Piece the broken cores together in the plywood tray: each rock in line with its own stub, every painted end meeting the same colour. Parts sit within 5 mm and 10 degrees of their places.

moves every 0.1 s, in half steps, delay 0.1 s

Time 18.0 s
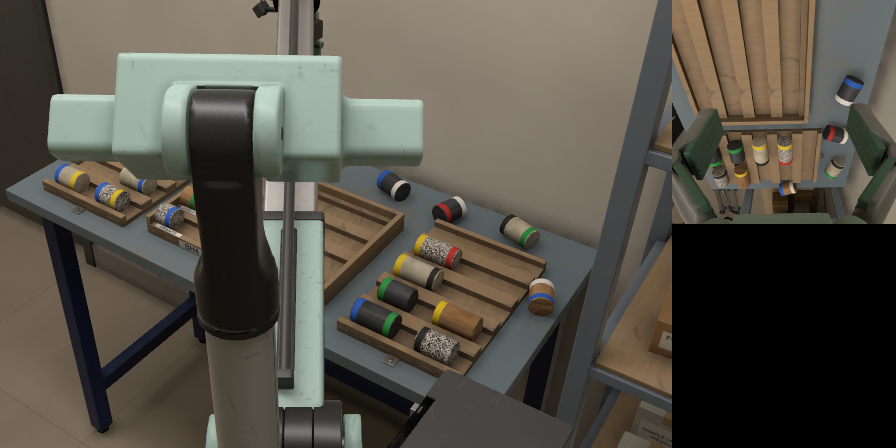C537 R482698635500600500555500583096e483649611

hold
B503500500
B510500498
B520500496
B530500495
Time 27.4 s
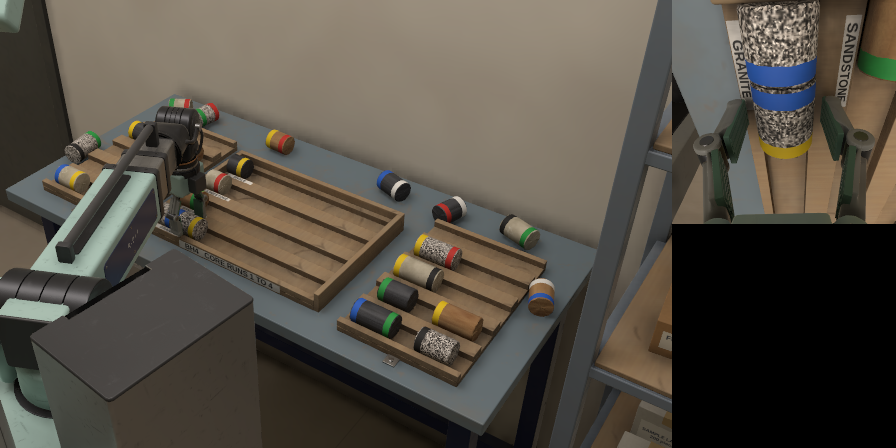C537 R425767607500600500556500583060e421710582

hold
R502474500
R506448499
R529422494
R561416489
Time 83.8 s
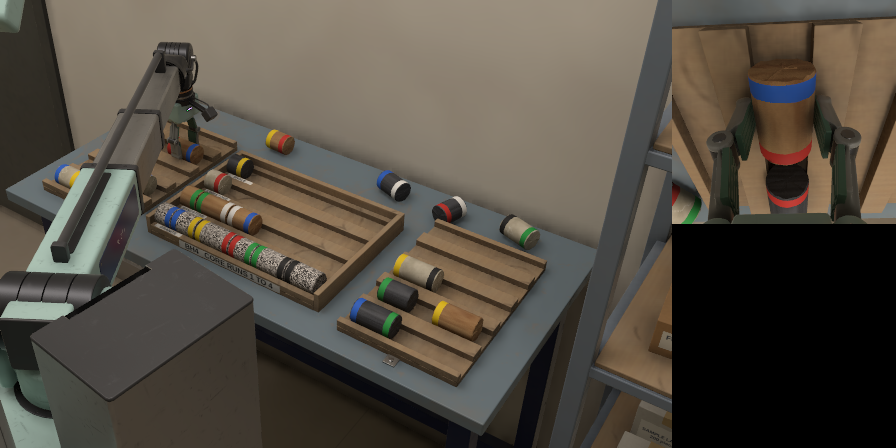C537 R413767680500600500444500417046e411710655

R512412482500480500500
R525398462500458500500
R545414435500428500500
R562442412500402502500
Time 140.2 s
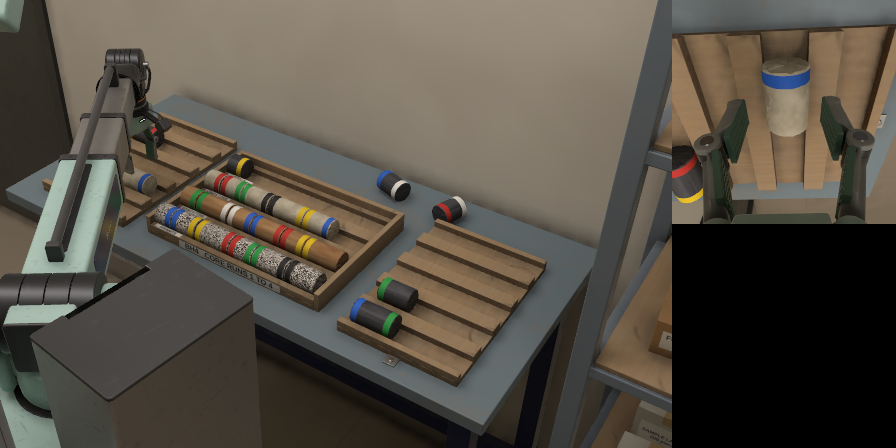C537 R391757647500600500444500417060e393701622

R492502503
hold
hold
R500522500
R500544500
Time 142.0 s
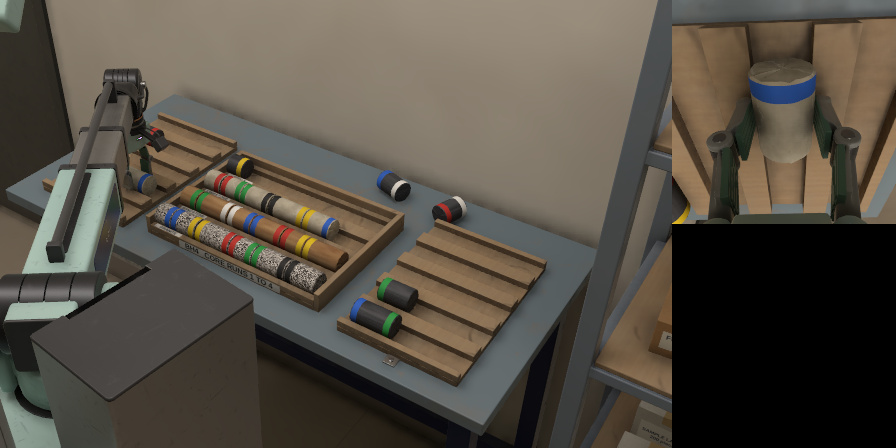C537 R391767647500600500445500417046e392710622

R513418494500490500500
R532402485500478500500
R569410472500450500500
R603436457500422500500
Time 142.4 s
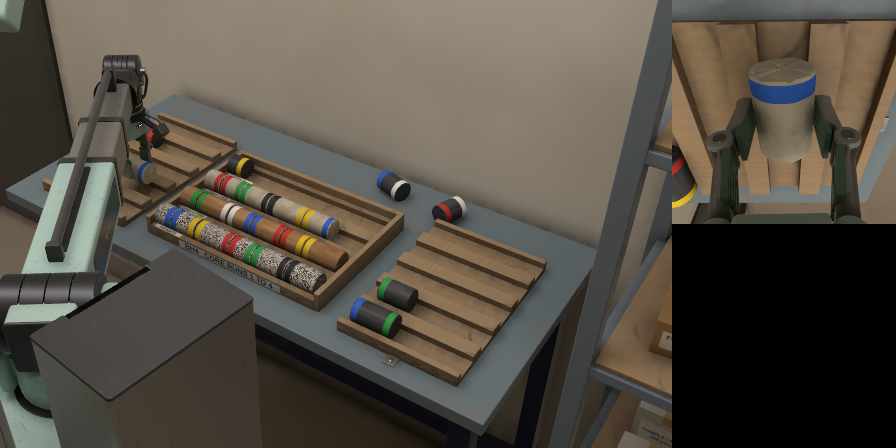C537 R395753646500600500454500411046e396698621

R631466443500400500500
R645484437500390500500
R650494434500386500500
R652498434500384498500
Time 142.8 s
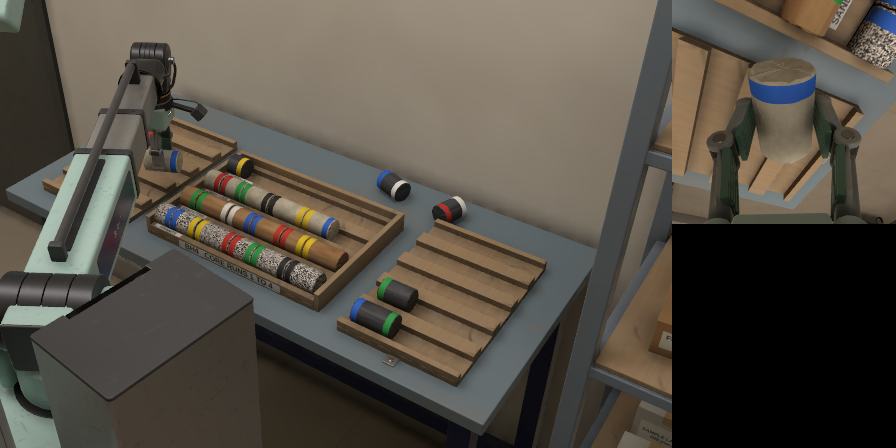C537 R414749638499600500503500400046e415694611

R652500434500382498500
R652500434500382498500
R652498434500382498500
R653498436500382500500
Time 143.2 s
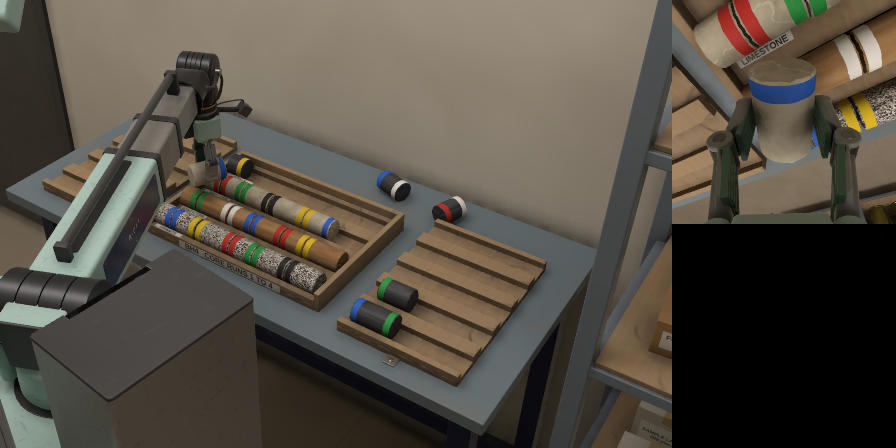C537 R439749627499600500563500423046e436695601

R653498436500382500500
R653498436500382500500
R652498434502382498500
R652498434502382498500
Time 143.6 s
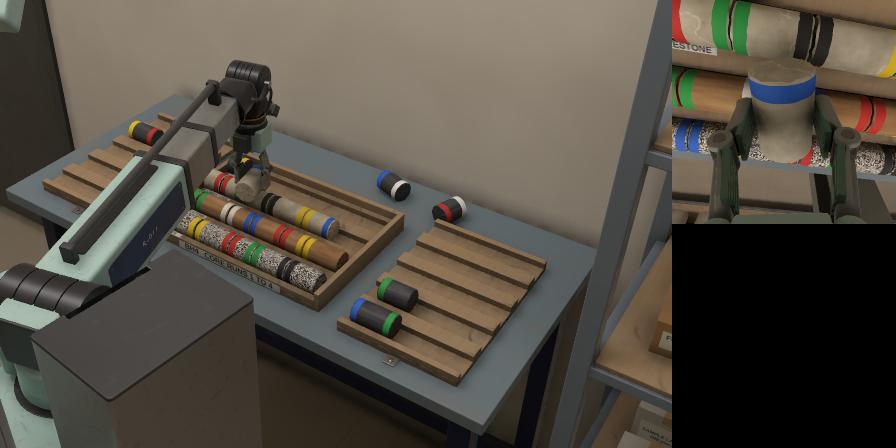C537 R464749616499600500597501478046e457695592

R652500434502382498500
R653504436500382498500
R649512437500386498500
R641518440500392498500
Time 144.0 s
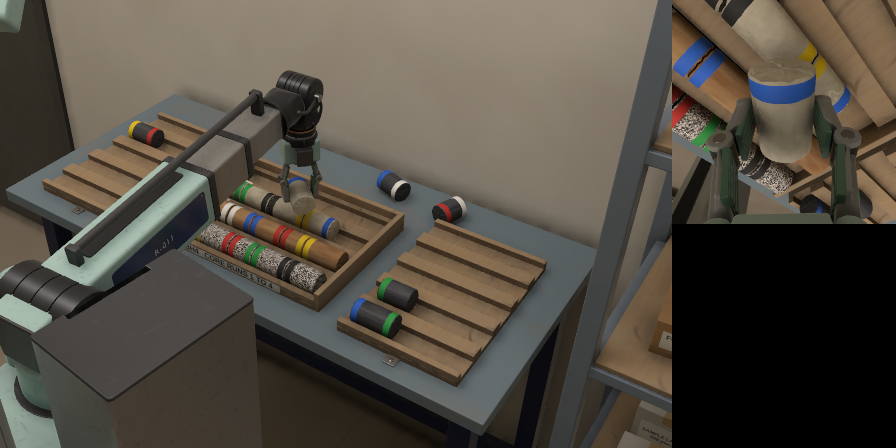C537 R492750604499600500587500549046e478695584

R616522449500410498500
R585520462500432498500
R550512479500460498500
hold
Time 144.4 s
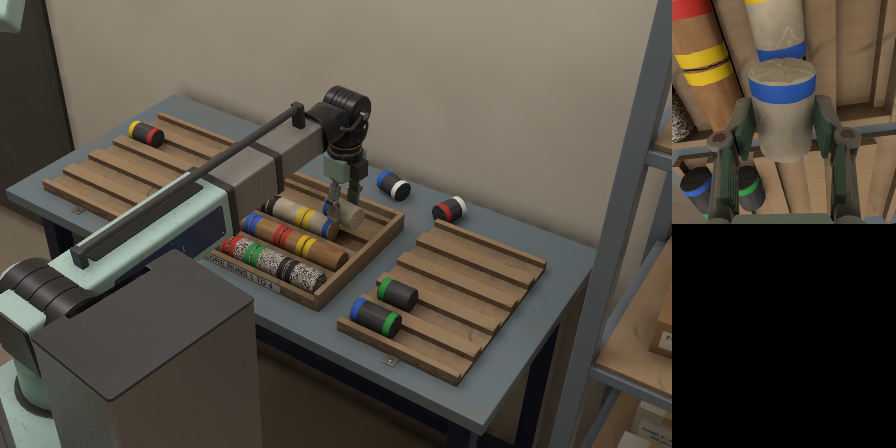C537 R508754597500600500558500581046e492698578

hold
R500498500500498500500
hold
hold
hold
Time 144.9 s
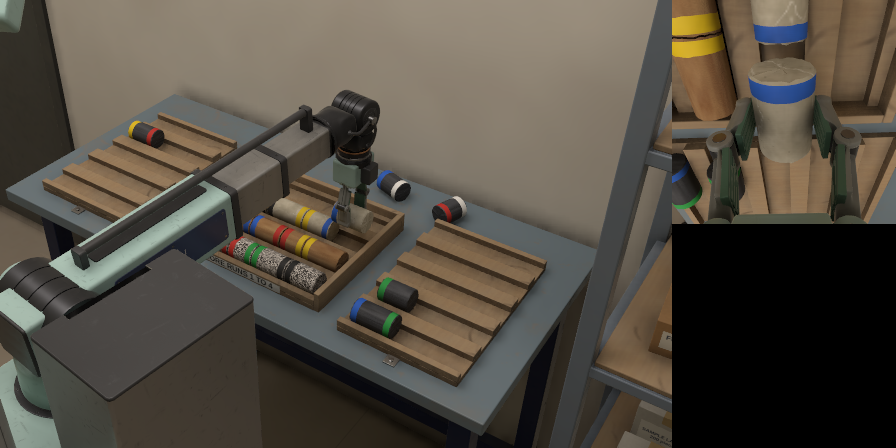C537 R509754597500600500556500583046e493699578

R498516500
R498536500
R496556501
R496564501
R494556503
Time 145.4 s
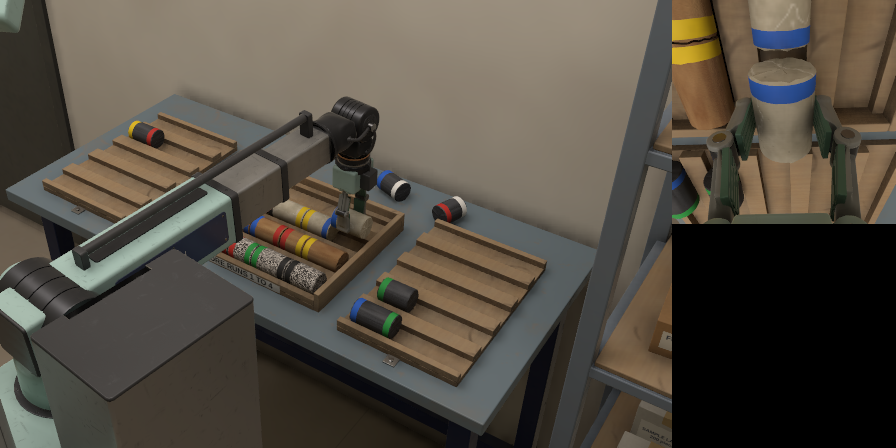C537 R509760597500600500556500583046e493705578

R492544503
R494524503
R496512501500500500513
hold
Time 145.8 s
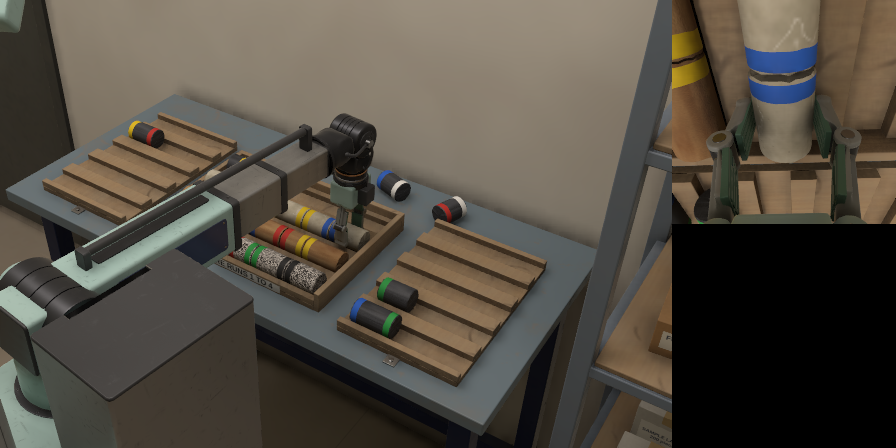C537 R508767598500600500556500583046e492710578

R500500500
hold
hold
hold
R500474500
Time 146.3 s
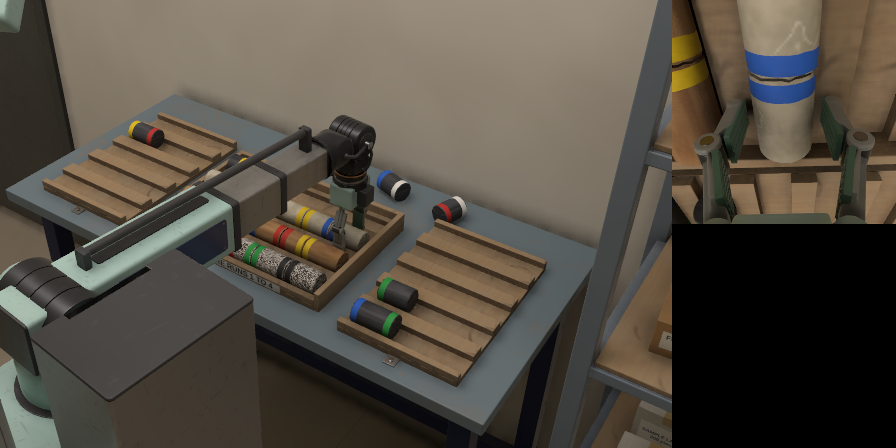C537 R508767598500600500556500583060e492710578

R496448503
R478422519
R453416539
R421434568
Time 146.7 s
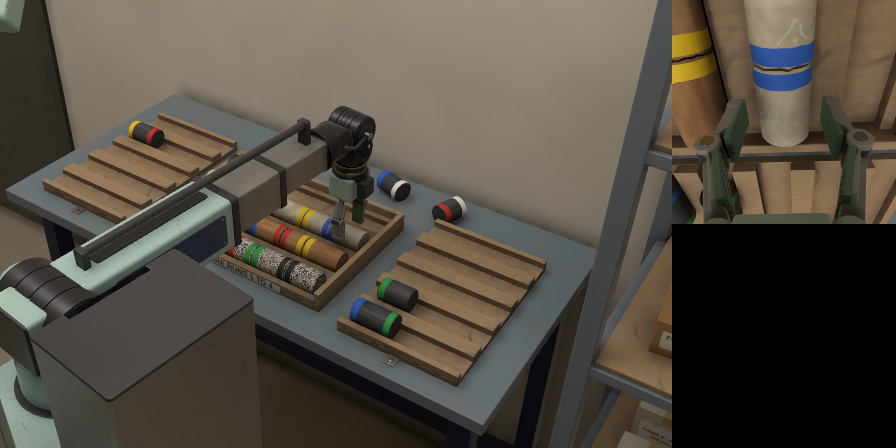C537 R506759599500600500556500583060e489701580

R393458588
R373482603
R366494610
R362498612
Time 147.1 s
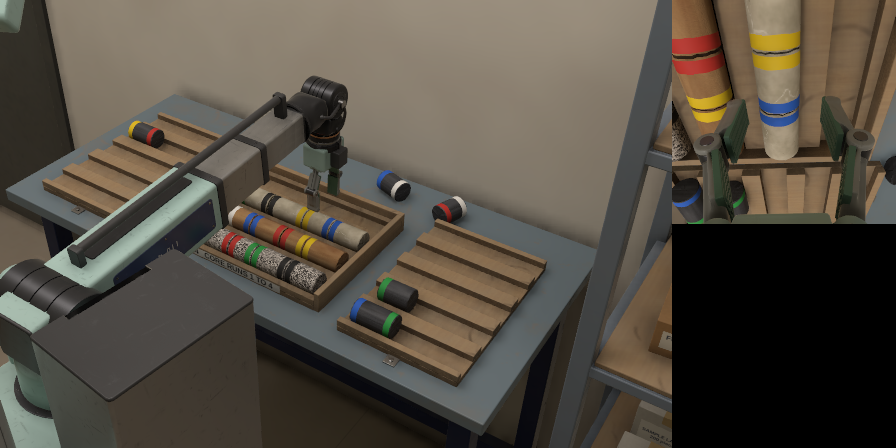C537 R489752613500600500556500583060e474697594

R363500614
R363500614
R363500614
R362500612
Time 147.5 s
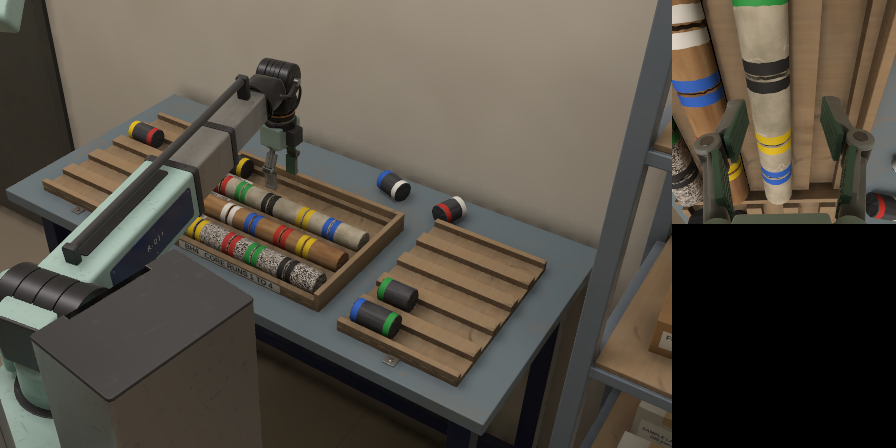C537 R467752632500600500556500583060e455697611

R362500612
R362500612
R362500612
R363500614
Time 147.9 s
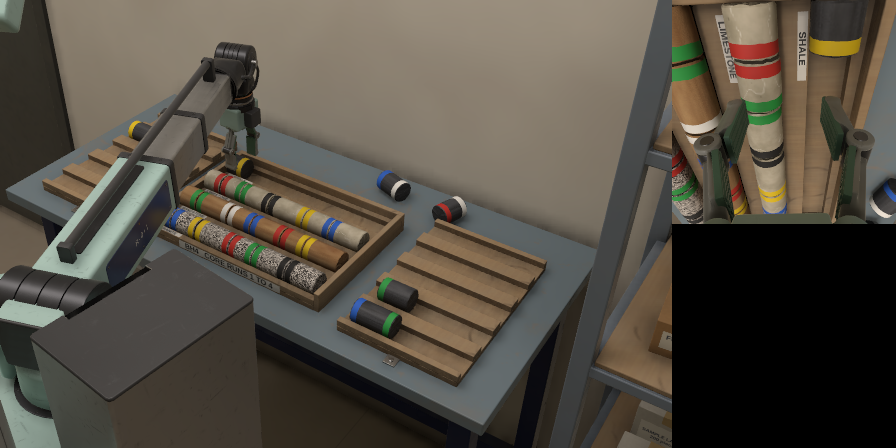C537 R444752650500600500556500583060e436697628

R362500612
R362500612
R362500612
R362500612
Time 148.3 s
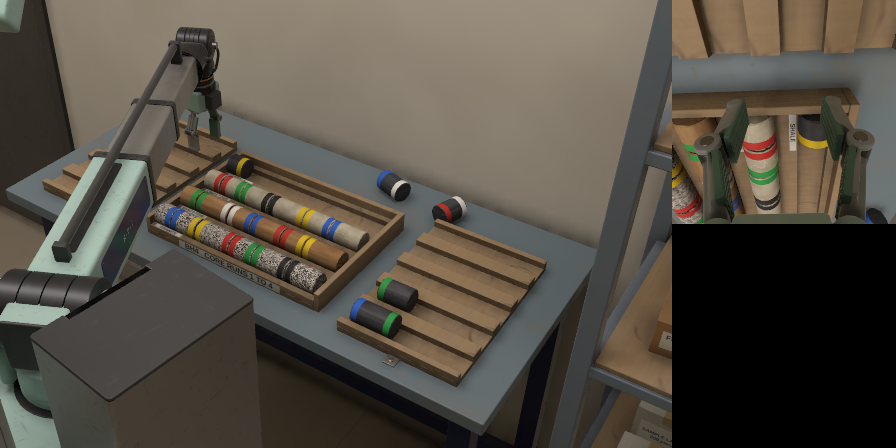C537 R419752671500600500556500583060e417696646

R363504614
R366512610
R373522605
R395528586
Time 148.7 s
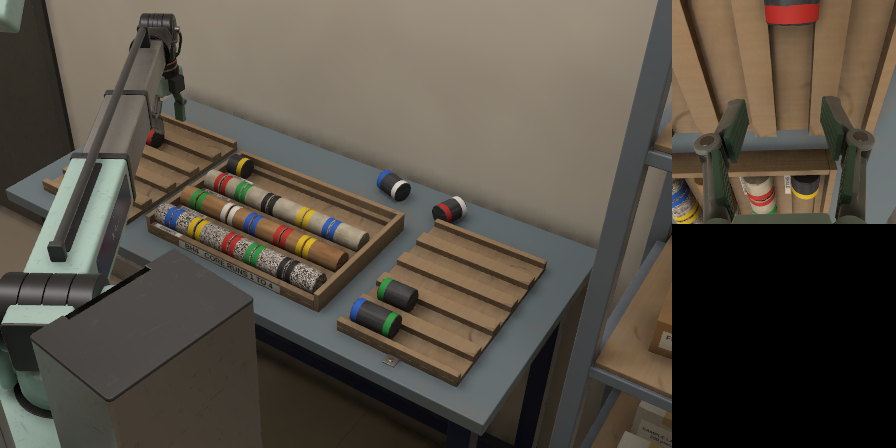C537 R397753689500600500556500583060e397698664

R422526564
R455516537
R478508517
hold
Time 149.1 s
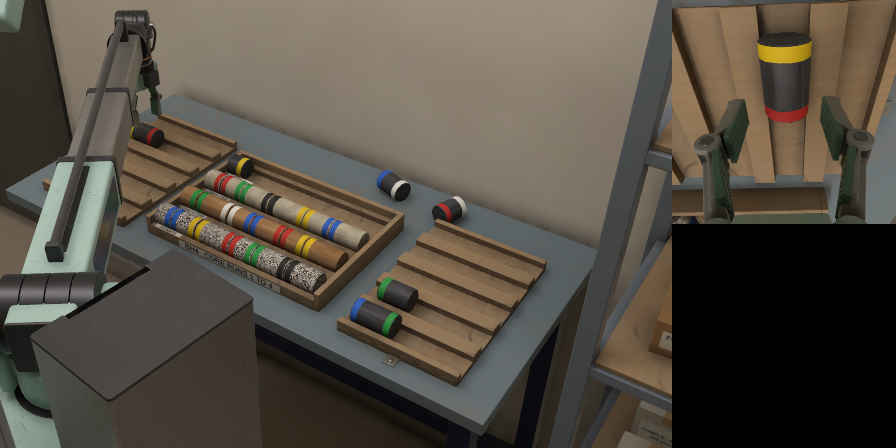C537 R387757697500600500556500583060e388701672

hold
R500500500
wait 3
R502500500
hold
hold
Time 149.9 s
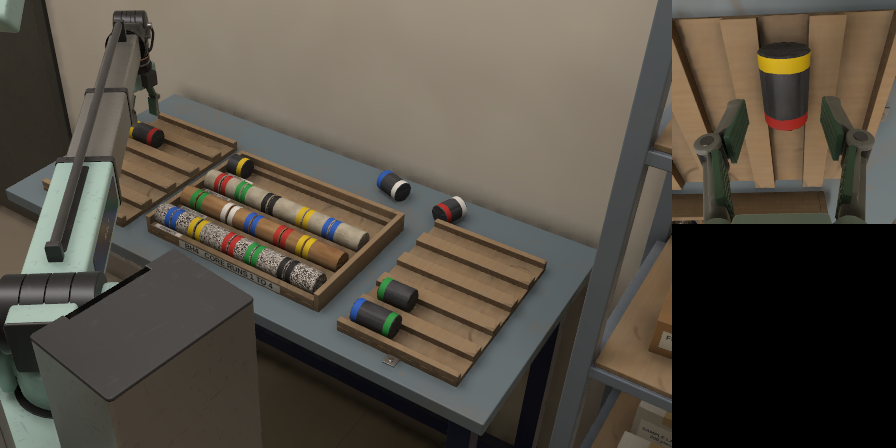C537 R387757697500600500556500583060e388701672

R502522500
R502544500
R500560500
R500560500
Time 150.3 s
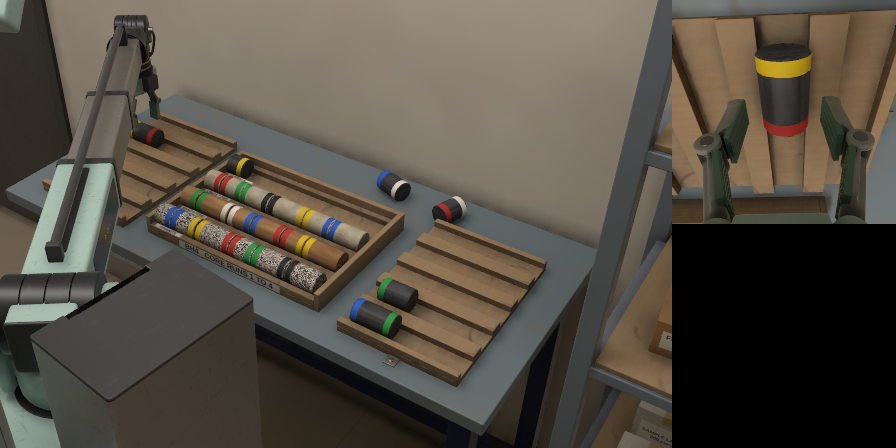C537 R387763697500600500556500583060e389706672

R500540500
R500522500
hold
R500502500500500500475
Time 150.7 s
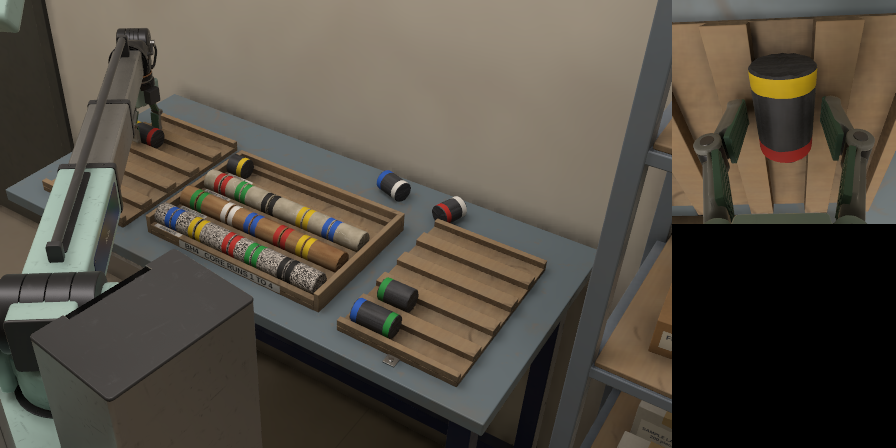C537 R387767697500600500556500583060e388710672

hold
hold
hold
hold
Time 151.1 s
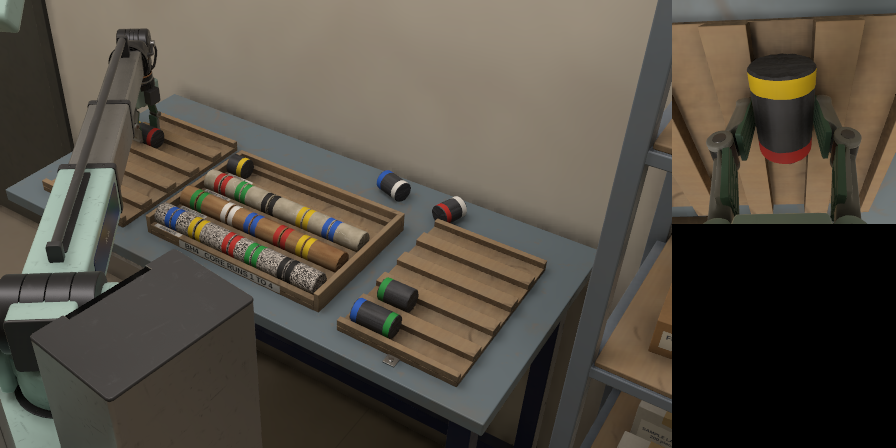C537 R387767697500600500556500583046e388710672

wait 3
R500476500
R502452500
R511418492
R528400482
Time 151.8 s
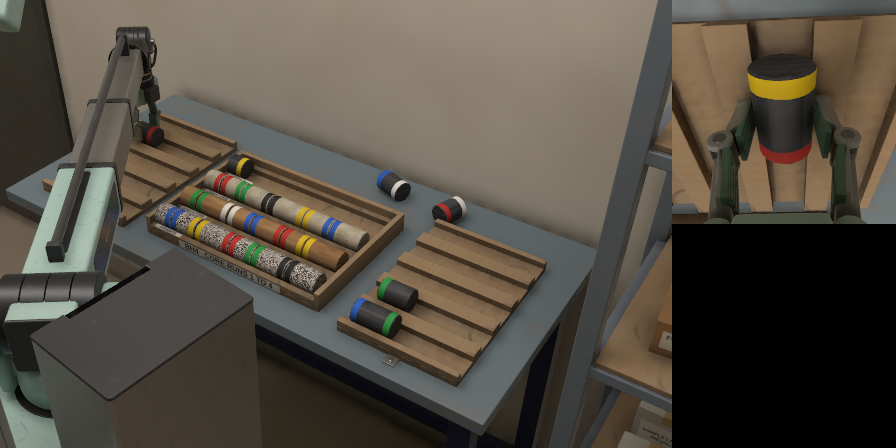C537 R387763697500600500556500583046e389705672

R559410463
R593434442
R619464425
R631484415
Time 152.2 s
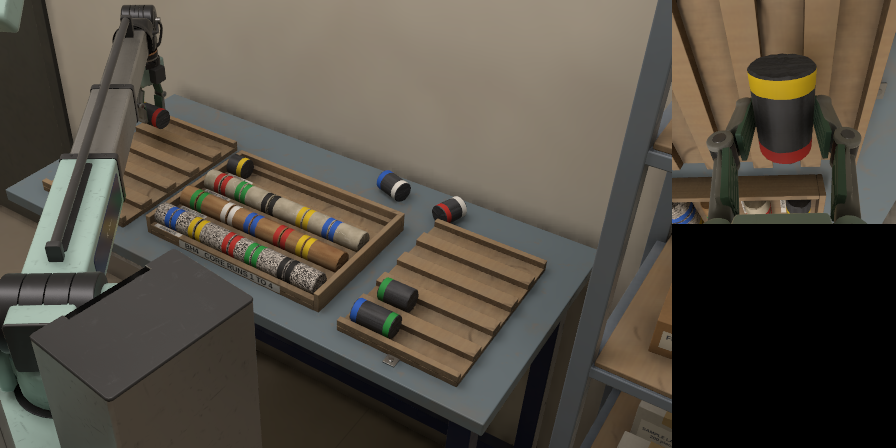C537 R397750691500600500556500583046e400694664

R637494412
R639498412
R641498411
R639498412
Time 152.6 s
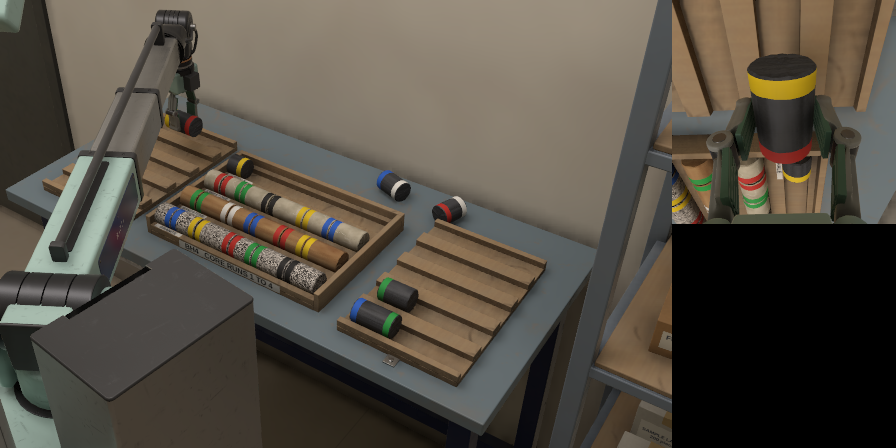C537 R419749677499600500556500583046e420694650

R639500412
R639504414
R636512416
R626518420
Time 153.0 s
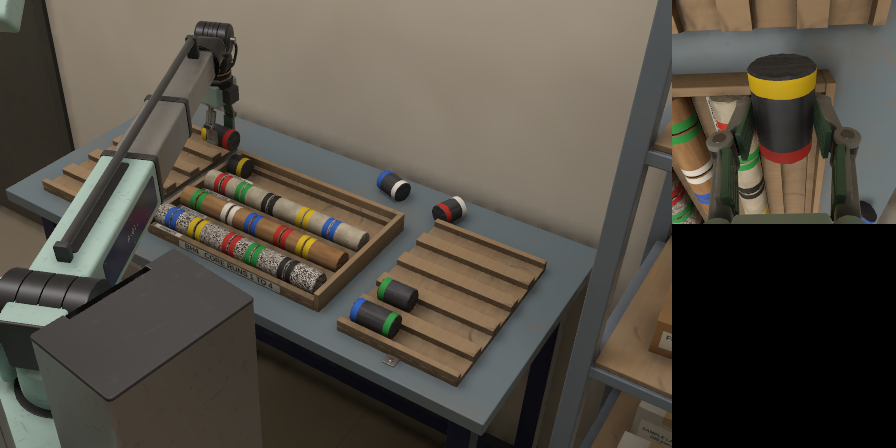C537 R445750661499600500556500583046e440695637

R602520435
R576518451
R544512471
hold
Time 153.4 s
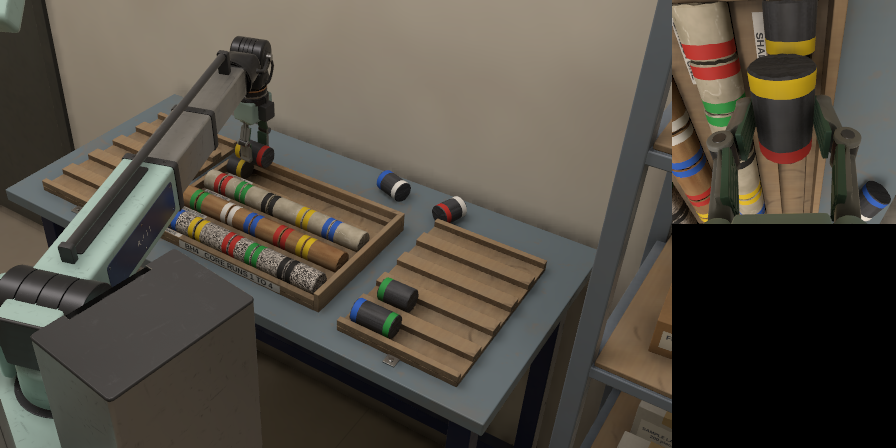C537 R459753652500600500556500583046e452698628

hold
hold
hold
R498516502
R497536505
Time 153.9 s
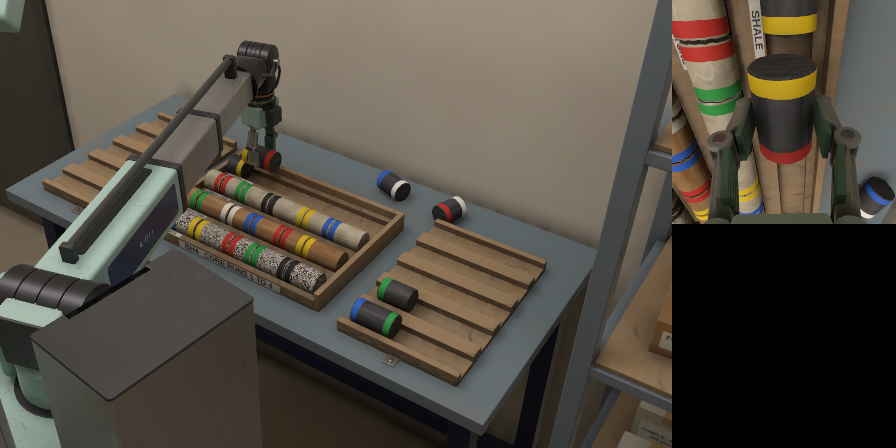C537 R460754651500600500556500583046e453699628

R497556507
R497564508
R495556509
R495544509
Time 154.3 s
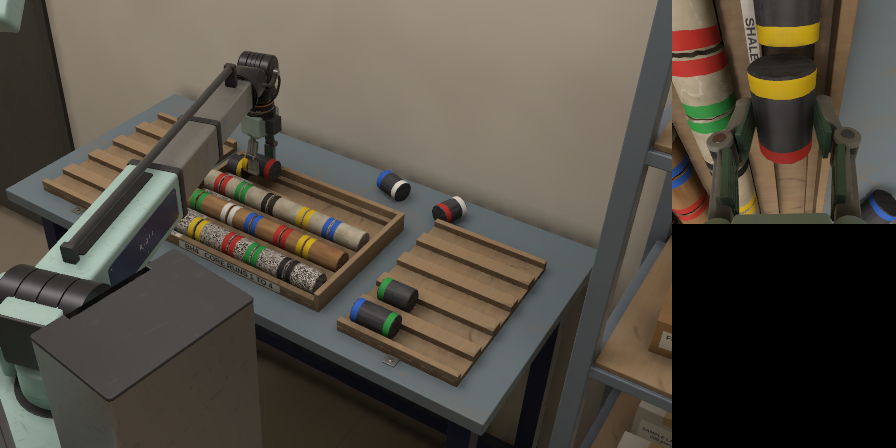C537 R460763653500600500556500583046e452707629

R495524507
R496512503500500500510
R498504498500500500506
R497500496
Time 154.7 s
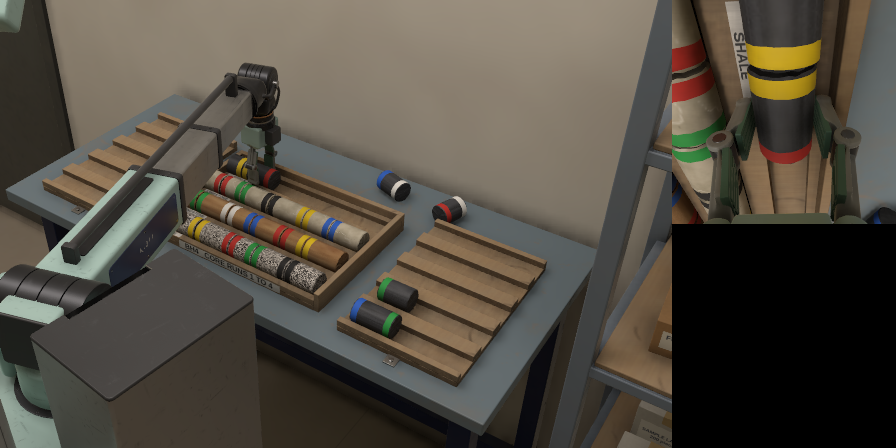C537 R459767654500600500556500583046e452710630

hold
hold
hold
hold
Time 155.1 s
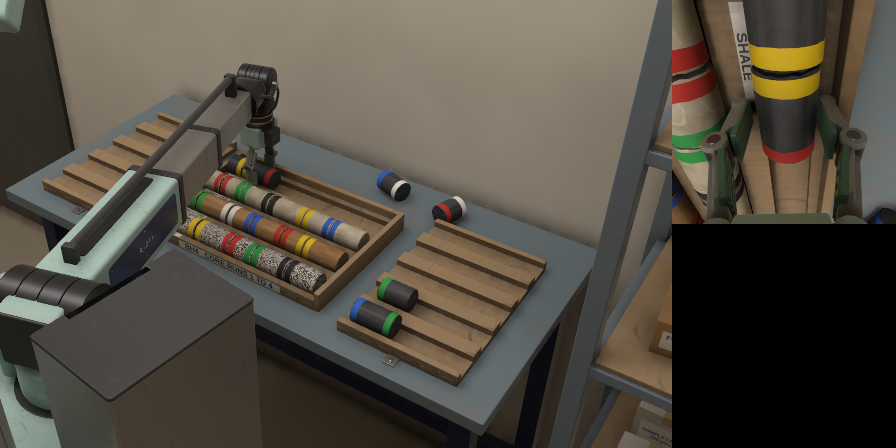C537 R459767653500600500556500583053e452710629

hold
R500476500
R504452499500502500500
R523424493500514500500
R550416485500528500500
R591430475500548500500
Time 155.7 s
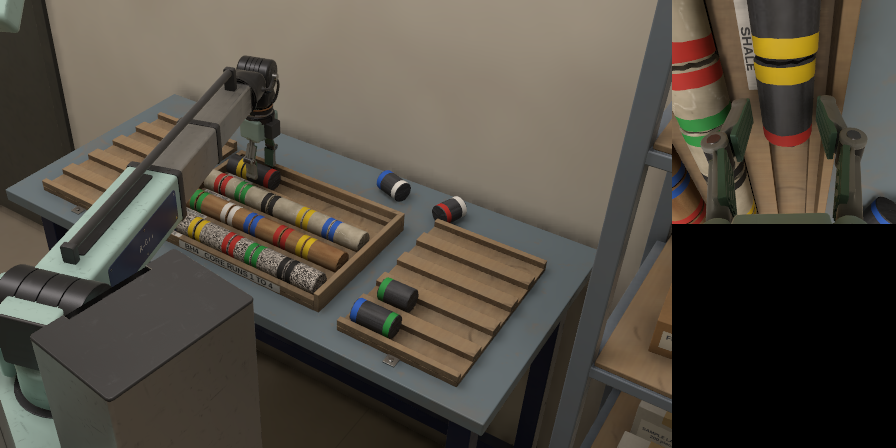C537 R461759653500600500559500581053e454702629

R626456466500566500507
R652480458500578500500
R661494455500584500500
R665498454500586500500
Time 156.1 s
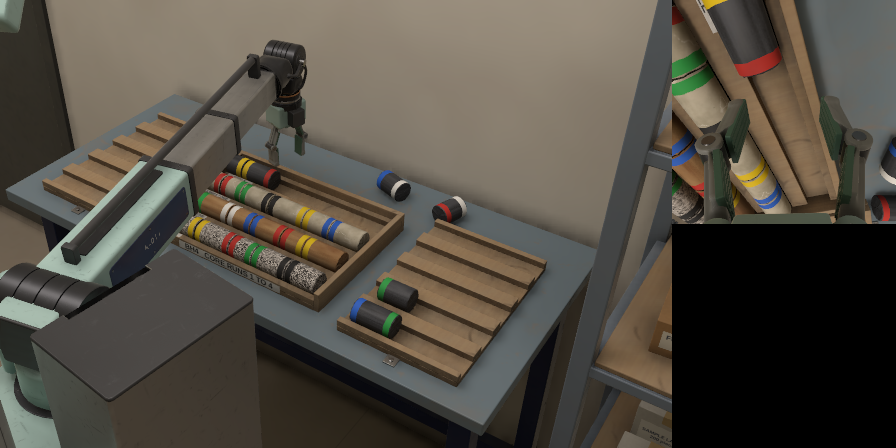C537 R481752647500600500584500555060e474697624

R665500454498588500500
R667500454498588500500
R667500454500588500500
R665500454500588498500
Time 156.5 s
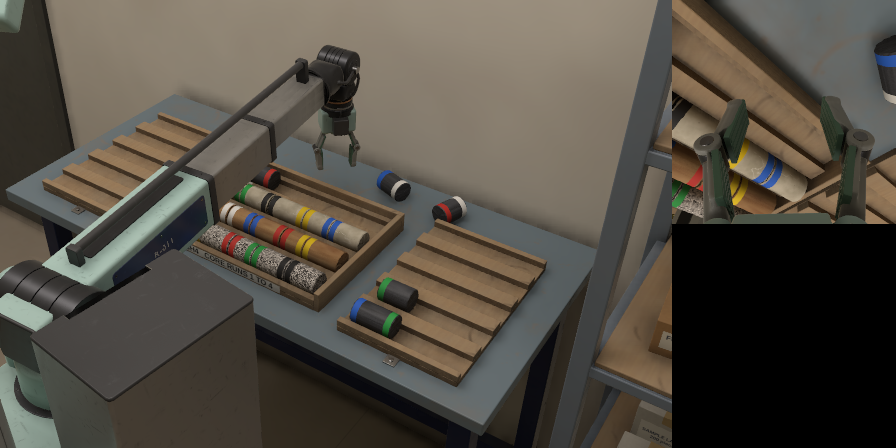C537 R511752639499600500600501502060e498697618

R665500454500588498500
R665504454500588498500
R665508454500586500500
R659524455500582500500
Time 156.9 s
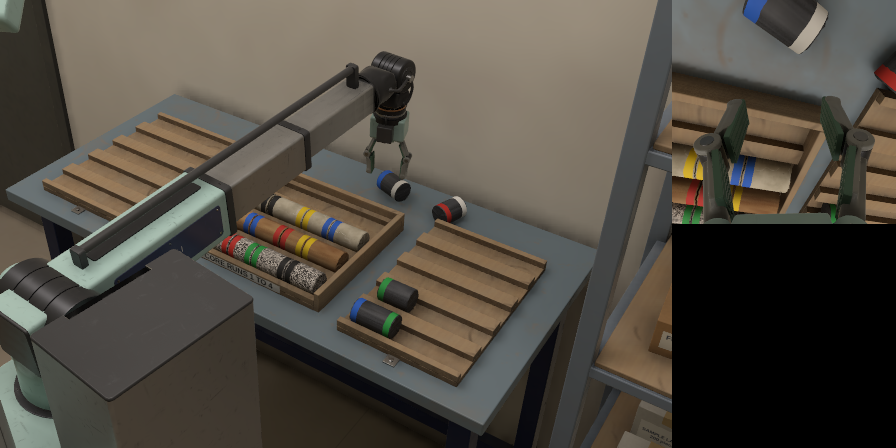C537 R535752633500600500591500459060e522697613

R648538459500578500500
R619544467498564498500
R587538475498548498500
R551524487500526498500
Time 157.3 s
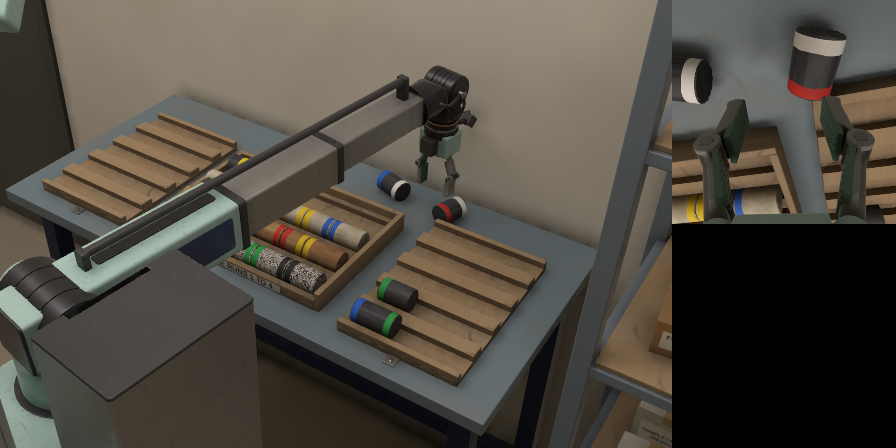C537 R558758626499600500567500426060e542702609

hold
hold
R500500500500500500500
hold
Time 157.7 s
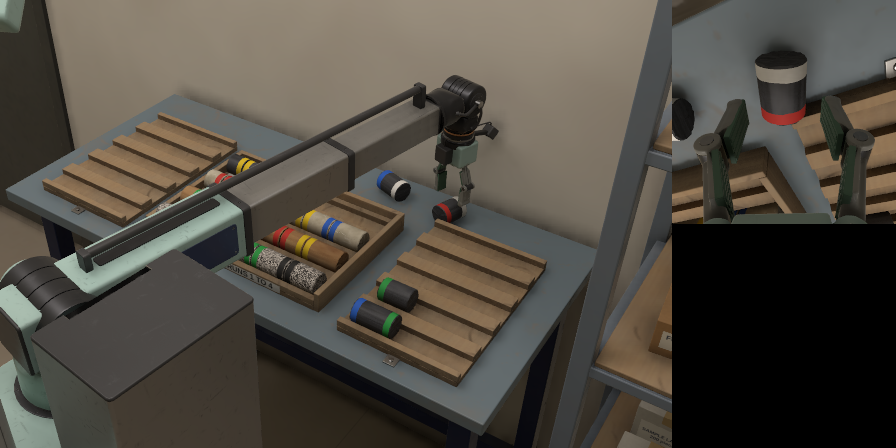C537 R563760625500600500561500420060e544704608

hold
R498522500
R498542502
R498560502
R498558502
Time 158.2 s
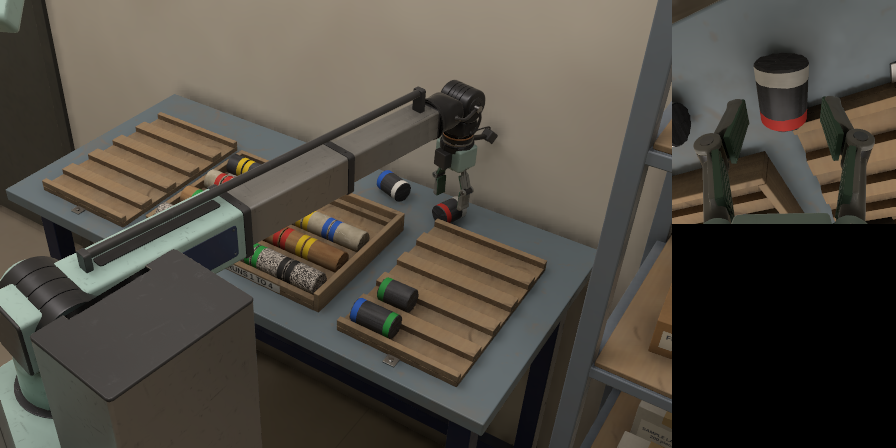C537 R563765625500600500561500420060e544708608

R498542500
hold
R500506500
R500502500500500500475
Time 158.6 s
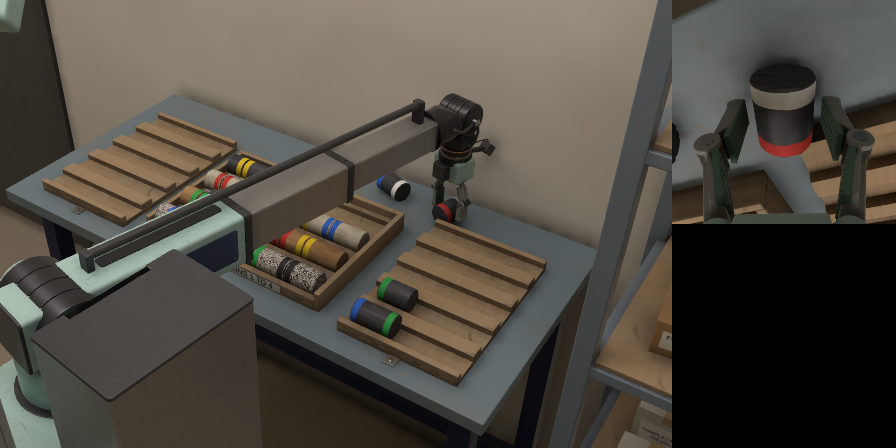C537 R562770625500600500561500420060e544713608

hold
R500500500
hold
hold
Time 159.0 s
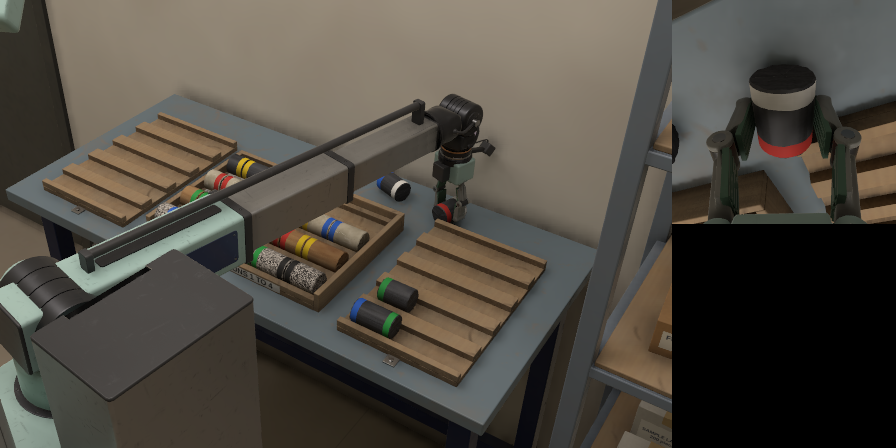C537 R562770625500600500561500420046e544713608

hold
R500474500
R500448500
R494412501500504500500
R480390503500510500500
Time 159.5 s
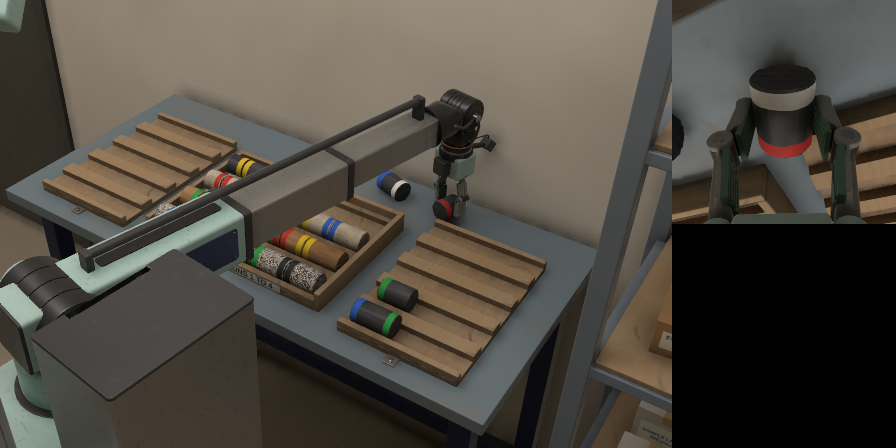C537 R562762625500600500560500420046e544707608

R441400510500524500500
R400420518500540500500
R360454526500554500500
R341478531500564500500
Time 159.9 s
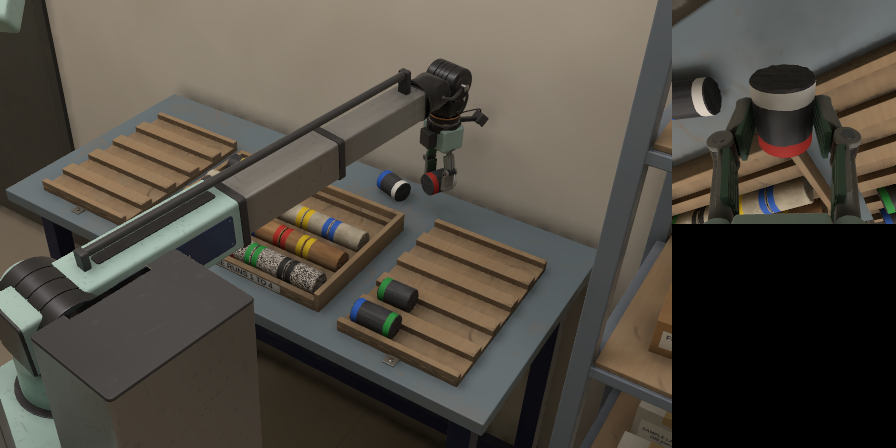C537 R546750628500600500540500409046e532695610

R333492532500568500500
R331498532500570500500
R329498532500570500500
R329498532500570502500
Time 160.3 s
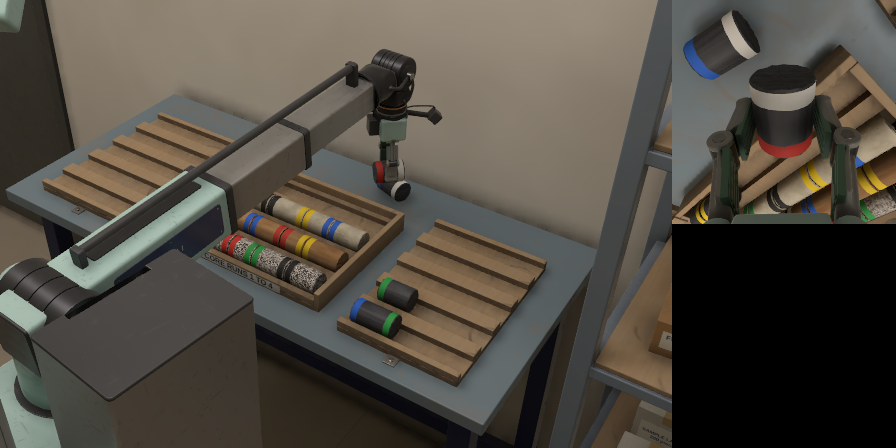C537 R518749634501600500502500400046e506694613

R329498532500570502500
R331502532500570502500
R333510532500568500500
R343518530500564500500
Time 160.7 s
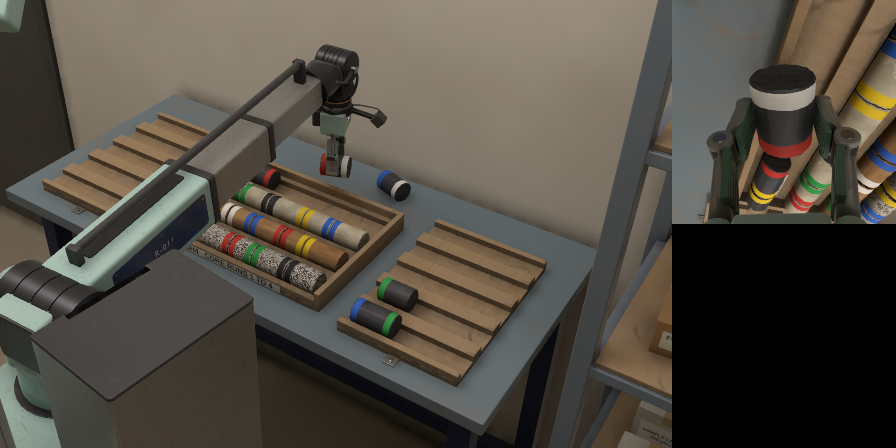C537 R494750638500600500469500405046e482695617

R370522524500554500500
R404520518502540502500
R443514510502524502500
hold
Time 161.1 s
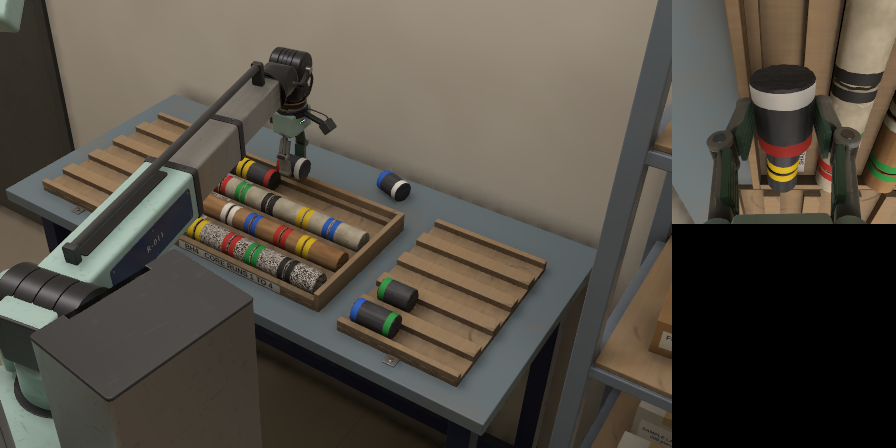C537 R475754642500600500445500417046e465698619

hold
hold
hold
R500516500
R498536502
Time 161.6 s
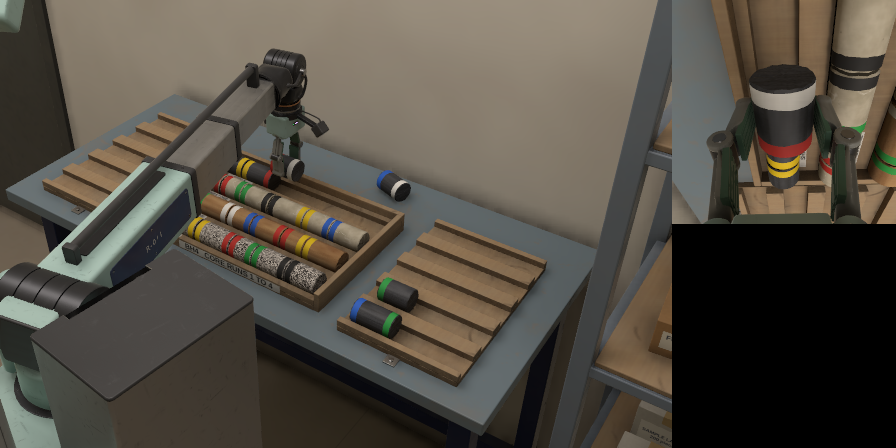C537 R474755642500600500444500417046e465699619

R497556507
R497564508
R497558508
R495544509
